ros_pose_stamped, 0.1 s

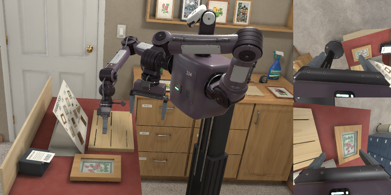R 416 -230 163, 18 40 -90, 37 82 44, 110. L 424 181 470, 0 0 -100, 70 -71 0, 110. Base. Camera 985 1108 1020, -47 -78 -41, -88 47 9
right_pose: {position: {x: 0.4161, y: -0.2304, z: 0.1628}, orientation: {x: 0.205, y: 0.953, z: 0.219, w: 0.049}}
right_gripper: {position: 0.1099}
left_pose: {position: {x: 0.4236, y: 0.1813, z: 0.4695}, orientation: {x: -0.925, y: -0.381, z: 0.001, w: 0.001}}
left_gripper: {position: 0.1100}
base: {forward: 0.0000, left: 0.0000, turn_left: 0.000}

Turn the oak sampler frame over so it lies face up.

finished: true
